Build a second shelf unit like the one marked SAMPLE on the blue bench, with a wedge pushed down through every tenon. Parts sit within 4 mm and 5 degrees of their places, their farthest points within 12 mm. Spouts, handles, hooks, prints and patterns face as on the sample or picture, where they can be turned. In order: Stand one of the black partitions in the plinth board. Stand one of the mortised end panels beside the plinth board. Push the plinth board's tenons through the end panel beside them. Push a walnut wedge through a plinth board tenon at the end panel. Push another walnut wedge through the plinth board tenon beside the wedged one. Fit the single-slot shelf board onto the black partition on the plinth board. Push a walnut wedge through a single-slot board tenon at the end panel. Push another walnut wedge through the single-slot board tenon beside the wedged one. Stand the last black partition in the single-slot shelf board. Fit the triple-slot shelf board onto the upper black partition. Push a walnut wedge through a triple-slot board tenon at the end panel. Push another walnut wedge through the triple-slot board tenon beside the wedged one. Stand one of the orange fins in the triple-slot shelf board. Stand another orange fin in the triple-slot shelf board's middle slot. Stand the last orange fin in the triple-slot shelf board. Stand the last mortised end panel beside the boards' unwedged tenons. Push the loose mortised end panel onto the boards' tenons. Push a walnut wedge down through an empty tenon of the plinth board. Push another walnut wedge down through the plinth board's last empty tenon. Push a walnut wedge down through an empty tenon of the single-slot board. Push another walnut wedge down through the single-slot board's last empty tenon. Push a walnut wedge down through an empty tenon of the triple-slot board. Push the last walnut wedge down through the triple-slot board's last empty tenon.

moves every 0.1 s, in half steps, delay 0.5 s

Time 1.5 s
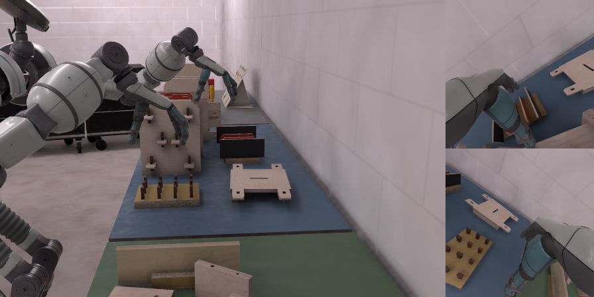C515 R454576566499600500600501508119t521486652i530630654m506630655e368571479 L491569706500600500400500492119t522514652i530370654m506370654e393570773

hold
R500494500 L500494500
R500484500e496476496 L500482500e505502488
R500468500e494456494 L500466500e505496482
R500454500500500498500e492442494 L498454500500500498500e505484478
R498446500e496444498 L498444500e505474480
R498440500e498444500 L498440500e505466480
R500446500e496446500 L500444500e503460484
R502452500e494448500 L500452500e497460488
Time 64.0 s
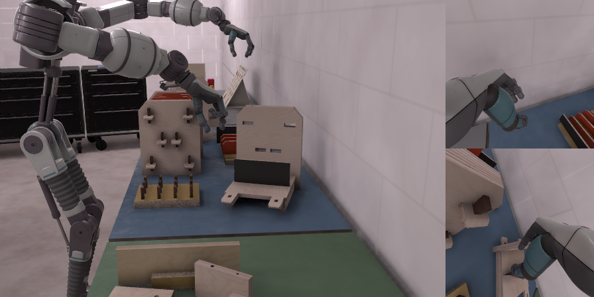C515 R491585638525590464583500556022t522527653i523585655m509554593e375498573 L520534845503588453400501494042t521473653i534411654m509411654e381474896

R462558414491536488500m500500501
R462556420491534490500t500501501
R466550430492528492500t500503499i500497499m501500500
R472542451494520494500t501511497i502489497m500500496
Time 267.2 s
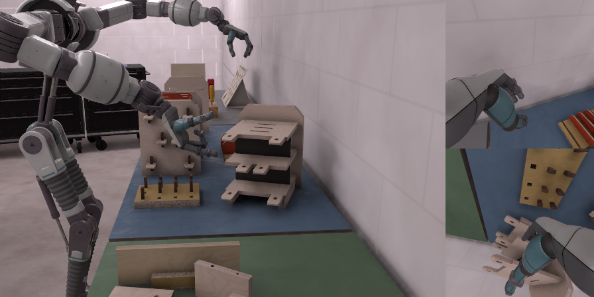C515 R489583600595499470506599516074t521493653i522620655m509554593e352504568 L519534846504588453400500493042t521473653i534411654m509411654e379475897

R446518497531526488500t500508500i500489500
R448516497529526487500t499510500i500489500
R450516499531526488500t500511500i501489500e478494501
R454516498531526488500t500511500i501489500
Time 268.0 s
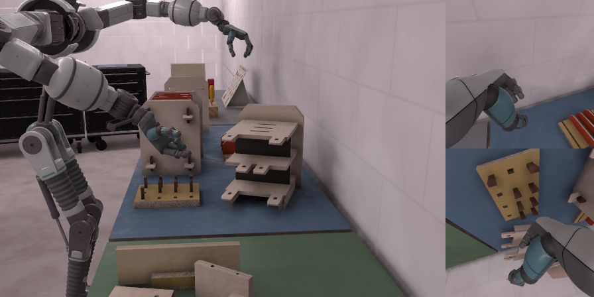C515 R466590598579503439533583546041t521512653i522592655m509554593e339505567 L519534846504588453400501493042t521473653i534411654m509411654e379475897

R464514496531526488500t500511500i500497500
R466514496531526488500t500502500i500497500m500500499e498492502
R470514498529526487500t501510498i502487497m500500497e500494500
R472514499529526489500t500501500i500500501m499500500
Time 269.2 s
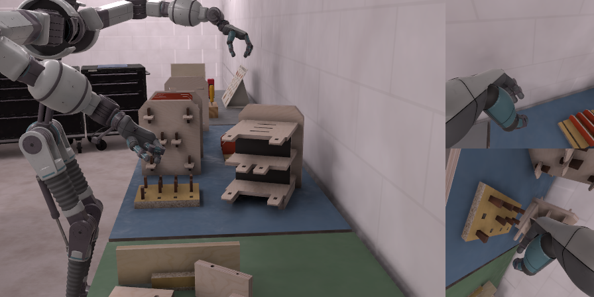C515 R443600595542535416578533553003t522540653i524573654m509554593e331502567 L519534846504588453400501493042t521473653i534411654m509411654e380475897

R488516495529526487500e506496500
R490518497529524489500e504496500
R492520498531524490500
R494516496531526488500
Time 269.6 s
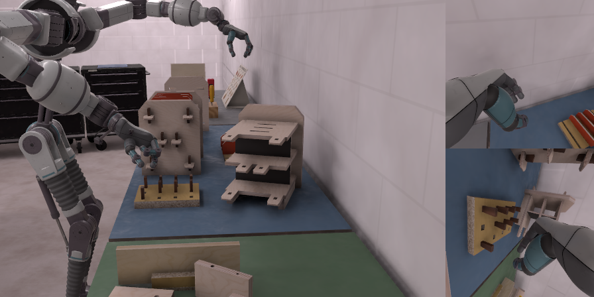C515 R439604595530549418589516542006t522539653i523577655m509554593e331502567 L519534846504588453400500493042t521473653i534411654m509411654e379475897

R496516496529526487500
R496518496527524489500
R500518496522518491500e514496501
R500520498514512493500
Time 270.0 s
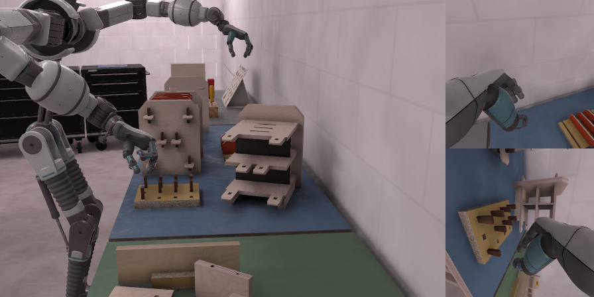C515 R436608594520564426596501527006t522539653i523577655m509554593e331501567 L519535846504588453400500493042t521473653i534411654m509411654e380475897

R500522500508506496500
R498518500
hold
hold
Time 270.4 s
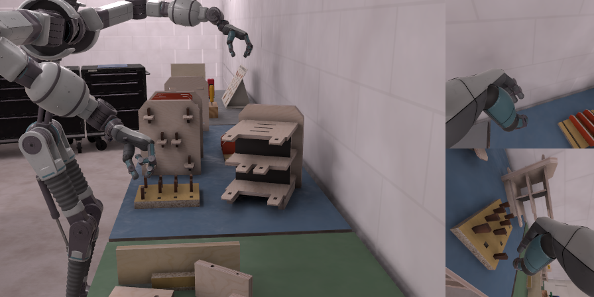C515 R435612594514576437599489508006t522539653i523577655m509554593e331501567 L519534846504588453400501493042t521473653i534411654m509411654e379475897

hold
hold
R502522500500502500500
R502542500
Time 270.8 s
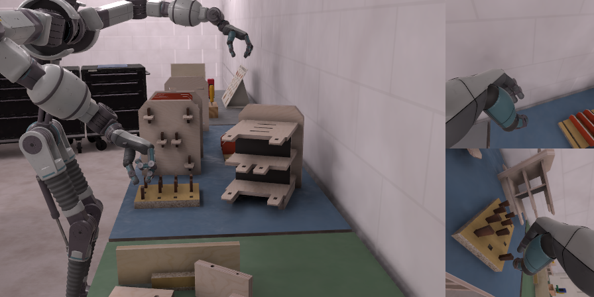C515 R435616594513579440599486504006t522539653i523577655m509554593e334501567 L519535846504588453400500493042t521473653i534411654m509411654e380475897

R500546500
R498536500
R498520502
hold
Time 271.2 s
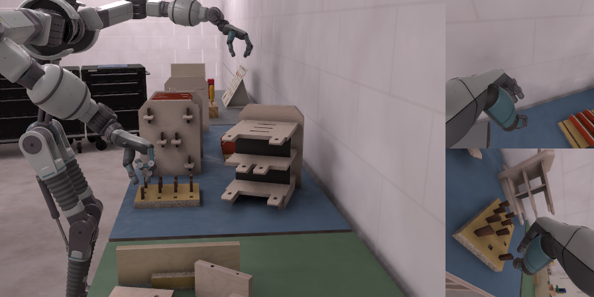C515 R435615594514579440599486504006t521539653i523577655m509554593e334501567 L519534846504588453400501493042t521473653i534411654m509411654e379475897

hold
Rt500502500i500499500
Rt500505500i501495500
Rt500505500
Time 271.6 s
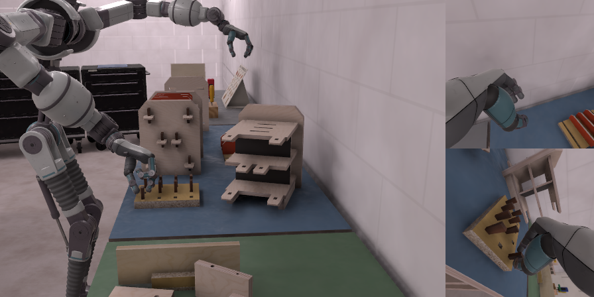C515 R435624594513579440599486503006t522539653i523577655m509554593e341503567 L519534846504588453400500493042t521473653i534411654m509411654e380475897

Rt500505500i501495500
Rt500504500i501495500
Rt500504500i500495500
Rt500502499i500497499
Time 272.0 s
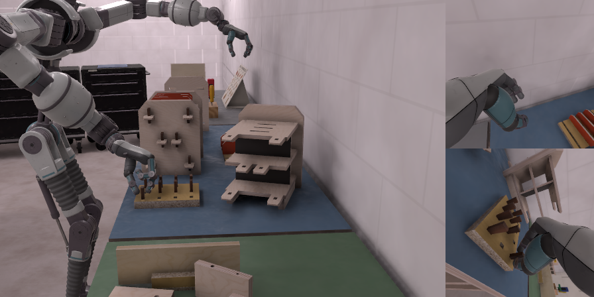C515 R434624594513579440599486503005t522540653i524577655m509554593e342504567 L519534846504588453400501493042t521473653i534411654m509411654e379475897

Rt501507497i501494497m500500497
Rt501511496i502490496m500499496
Rm500500496
Rm500500496
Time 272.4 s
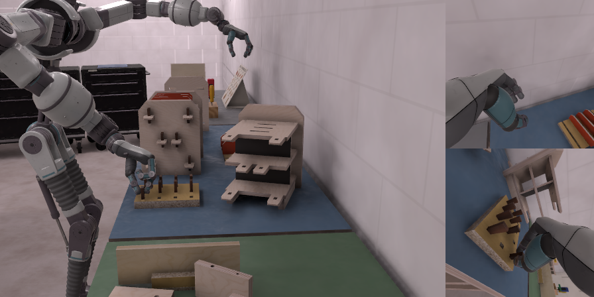C515 R434624594513579440599486503000t522545654i525572655m509554593e342504567 L519534846504588453400501493042t521473653i534411654m509411654e379475897

Ri501490497m500500496
Rm500500496
hold
Rm500500496
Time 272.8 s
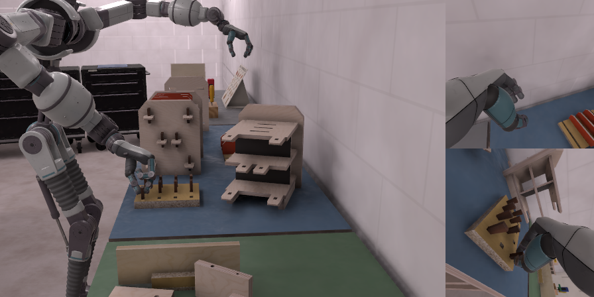C515 R434624594513579440599486503000t522546653i525571655m509554589e342504567 L519534846504588453400500493042t521473653i534411654m509411654e379475897

hold
R500488500t502514495i503487495m500500496
R500466500t502515495i503486495m500501497
R502444500t502515495i503485494
R502432500m500501499
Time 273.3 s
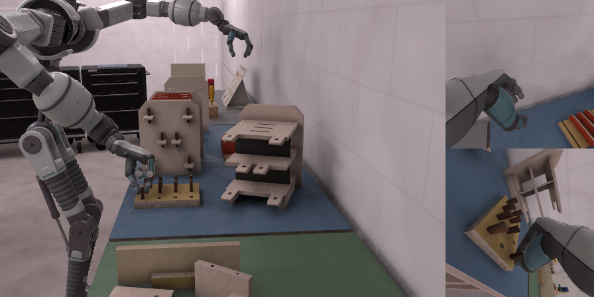C515 R434624594513579440599486503000t521546653i524570655m509554584e342504567 L519534846504588453400501493042t521473653i534411654m509411654e379475897

R514422503500502498500
R530412506498504496500
R548406510498506496500
R559406515496508496500
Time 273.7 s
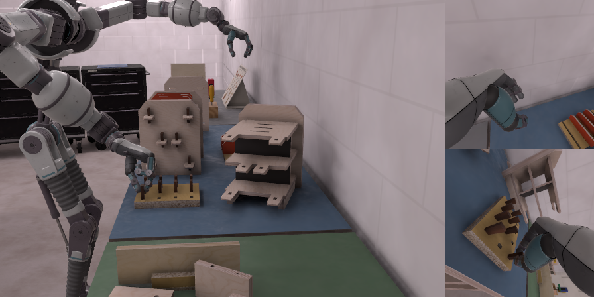C515 R435621594513579440599486503000t522546653i525570655m509555580e340503567 L519534846504588453400500493042t521473653i534411654m509411654e379475897

R569406522496508494500
R573412526496508494500
R579416528498508494500
R580422532498508494500
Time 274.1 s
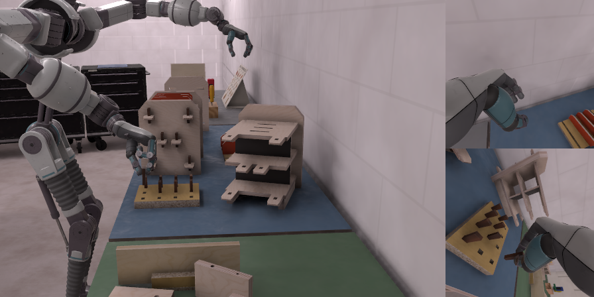C515 R437606594513579440599485502000t522546653i526570654m509556579e331499567 L518534846504588453400501493042t521473653i534411654m509411654e379475897

R584426534496508494500
R588430537496506496500
R592434541496506496500
R592438543498506496500
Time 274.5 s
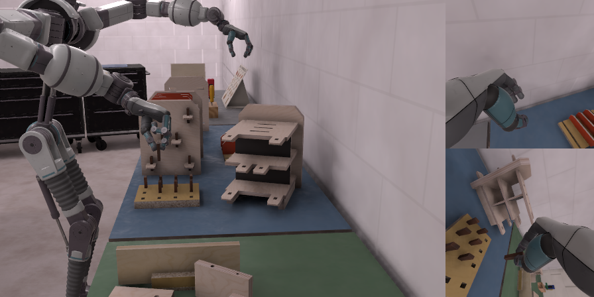C515 R450587598513577438598481497000t522546653i526570654m509556579e336500567 L519534846504588453400500493042t521473653i534411654m509411654e380475897

R592444545498506494500
R594446545496506494500e607498531
R596450545496506496500e606494535
R598450547498506496500e606490541
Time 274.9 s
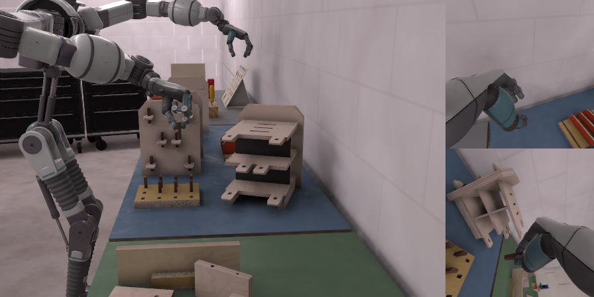C515 R467572605512576436597478492000t522546653i526570654m509556579e352502568 L519534846504588453400500493042t521473653i534411654m509411654e380475897

R598456549498506496500t503515495i501486495
R600456551498504494500
R600458549496504494500
R600462549498504494500e593490561
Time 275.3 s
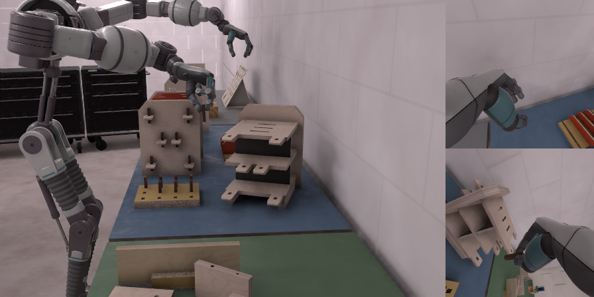C515 R486560613512575435596474488000t522546653i526570654m509556579e373503573 L519534846504588453400500493042t521473653i534411654m509411654e380474897

R600470551498506496500e593488567
R601472553498506494500e592490573
R603484553496506494500e590498579
R605494553496506492500e586504584
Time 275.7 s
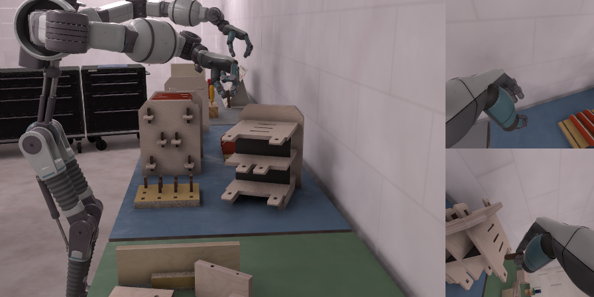C515 R506551623511574433595472484000t522546653i525570654m509556579e394502582 L519534846504588453400500493042t521473653i534411654m509411654e380475897

R606506551496508492500e582508590
R600526549496508492500e579518596
R588556545495510490500e569532594
R572580536495510490500e556544585
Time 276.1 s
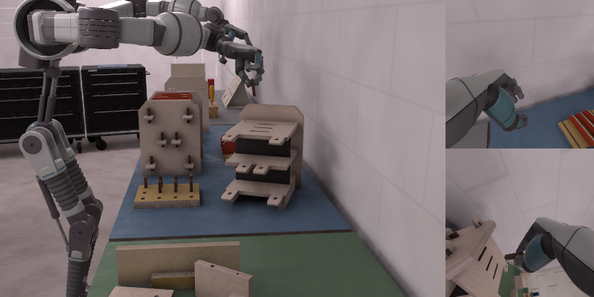C515 R527544633510573432593469480000t522546653i525570654m509556579e414500596 L519534846504588453400501493042t521473653i534411654m509411654e379474897

R549592523497508490500e539550566
R524592505496506492500e520548541
R507568490498504494500
R495540480498502496500
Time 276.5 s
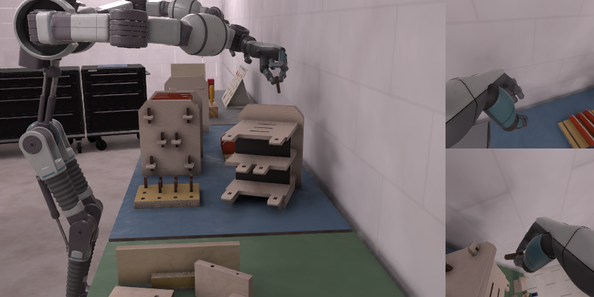C515 R548545643508571430590465475000t522546653i525570654m509556579e431501614 L519534846504588453400500493042t521473653i534411654m509411654e380474897

R491518480
hold
hold
hold
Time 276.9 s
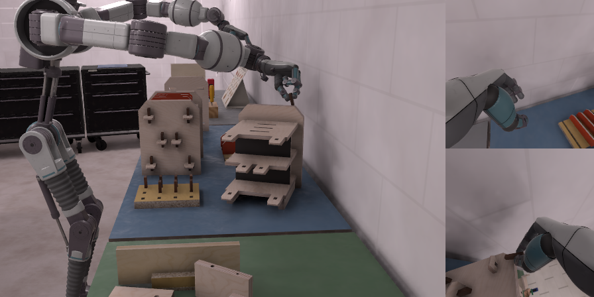C515 R559561648507568427586459470000t522546653i525570654m509556579e440510629 L519535846504588453400500493042t521473653i534411654m509411654e380475897

hold
hold
hold
hold
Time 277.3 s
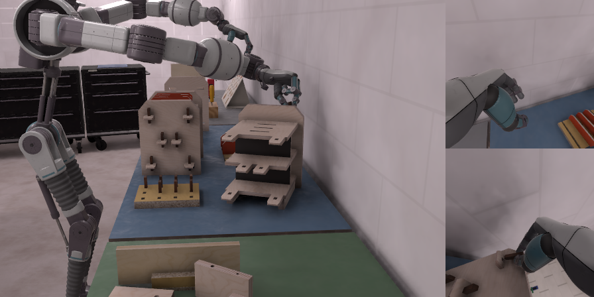C515 R558566645508568427585457470000t522546653i525570654m509556579e439513628 L519534846504588453400501493042t521473653i534411654m509411654e379475897

hold
R498506496498502498500t504517494i503484494
R494510494i503483494
R494512496498502498500
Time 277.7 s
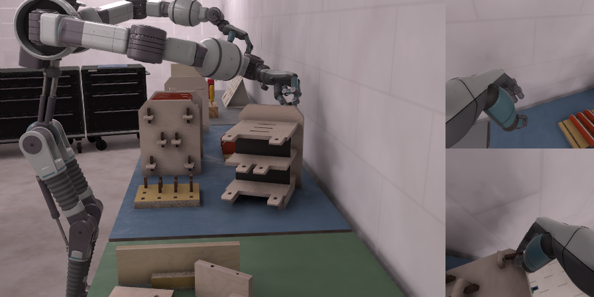C515 R558566645508568427585457470000t522546653i525570654m509556579e439513628 L519534846504588453400500493042t521473653i534411654m509411654e379475897

R496506498t503517494
R496506500
R492504502
R494502502500500504500
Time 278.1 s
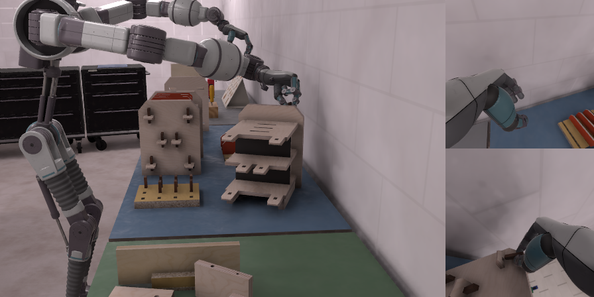C515 R558567644508567426585456469000t522546652i525570655m509556579e439513628 L519534846504588453400501493042t521473653i534411654m509411654e379475897

R498500500502500508500
R508498498505500516500
R514498497509500524500
R516498495509500528500
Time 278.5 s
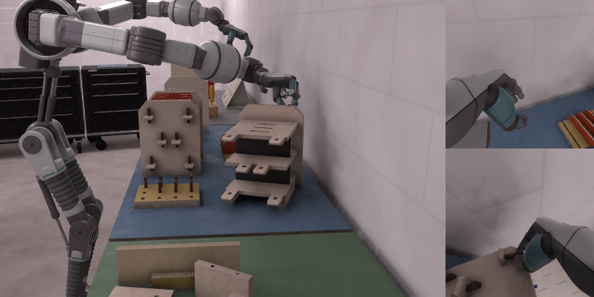C515 R557568644508567426584456469000t522546652i525570655m509556579e439514628 L519534846504588453400501493042t521473653i534411654m509411654e379475897

R516502495509500526500e515484525
R516506495509500524500e515488525
R516508495507500520500
R512512495505500514500
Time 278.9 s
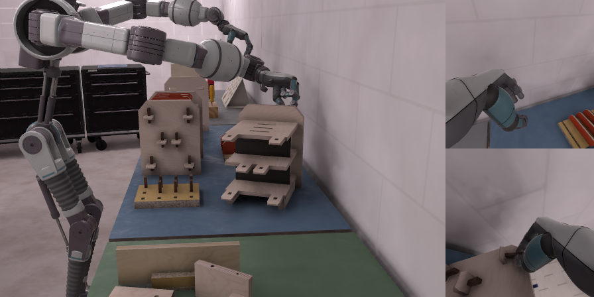C515 R557569644503569427587463468000t523546653i525570655m509556579e439514628 L519534846504588453400501493042t521473653i534411654m509411654e380475897

R508512498504500508500
R502514496
R500514496
R500508496
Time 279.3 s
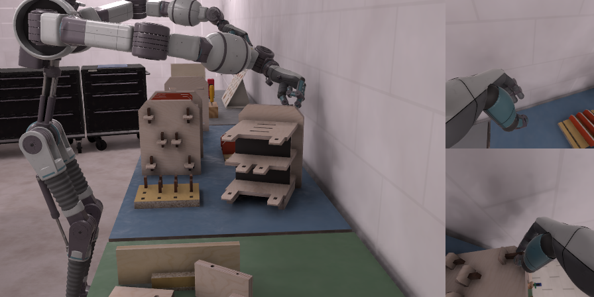C515 R559568644490572431592481466000t522546652i525570655m509556579e442511633 L519534846504588453400501493042t521473653i534411654m509411654e379474897

R500502496
R500500496
hold
hold
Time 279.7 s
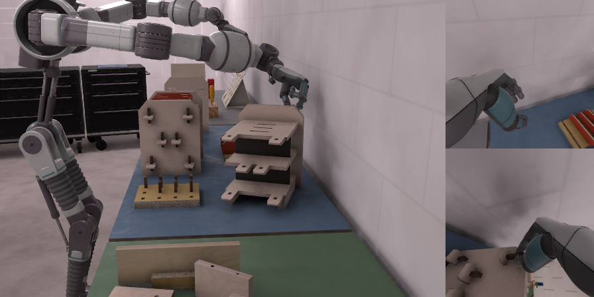C515 R560569644486573433593487466000t521547652i525570655m509556579e444511636 L518534846504588453400501493042t521473653i534411654m509411654e380475897

hold
hold
Rt502508498i501491497
Rt499500500i500499500
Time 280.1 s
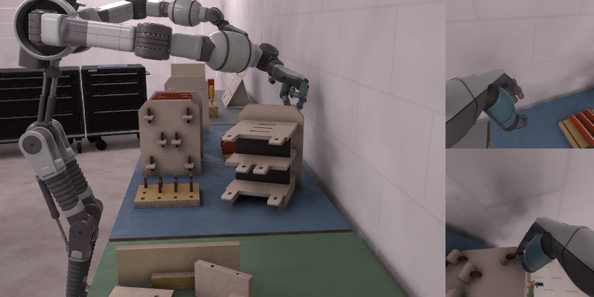C515 R560569644486573433593487466000t521547652i525570655m509556579e444511636 L519535846504588453400500493042t521473653i534411654m509411654e380475897

R500502498t500499500i500501500
hold
Rt501500500i500501500
Rt501499500
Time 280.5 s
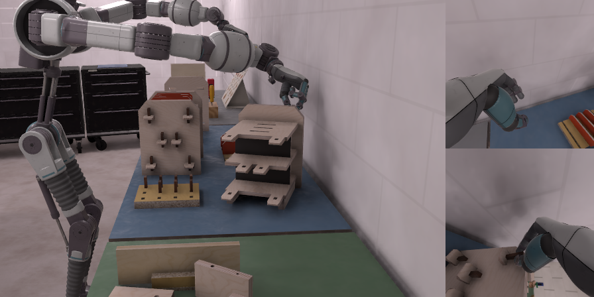C515 R560569643486573433593487466000t521547652i525570655m509556579e443511635 L519534846504588453400501493042t521473653i534411654m509411654e379475897

Rt501498500i500502500
Ri500502499
Rt500498499
hold
R500492500
R500478502t499499501i499501501m500499506
